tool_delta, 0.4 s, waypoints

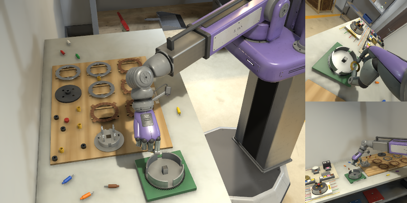R 0 887 767, 0 100 0, 22 0 -98, 10, tips 18 26 105, 18 68 105, 7 33 73, -8 29 66, -17 31 59. Base. Camera 1847, 0 67 74, 100 0 0

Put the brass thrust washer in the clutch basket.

R532539533499500494490t500503498i501495498m500500500r500500498l501500501 B500500500
